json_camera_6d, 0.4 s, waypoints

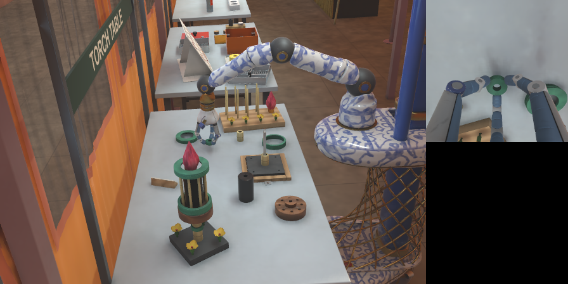R -15 -8 1948, 5 87 50, -70 -33 64, 32, tips 0 -22 146, 20 12 146, -23 13 146. Base. Camera 985, -6 -87 -49
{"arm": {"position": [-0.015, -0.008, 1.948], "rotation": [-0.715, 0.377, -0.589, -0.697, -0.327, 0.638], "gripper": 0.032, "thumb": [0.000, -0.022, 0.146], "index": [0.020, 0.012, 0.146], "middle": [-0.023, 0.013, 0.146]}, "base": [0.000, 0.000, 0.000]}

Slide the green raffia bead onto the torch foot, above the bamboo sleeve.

{"arm": {"position": [-0.017, -0.033, 1.933], "rotation": [-0.715, 0.378, -0.588, -0.697, -0.326, 0.638], "gripper": 0.017, "thumb": [0.000, -0.011, 0.142], "index": [0.007, 0.004, 0.140], "middle": [-0.009, 0.006, 0.140]}, "base": [0.000, 0.000, 0.000]}
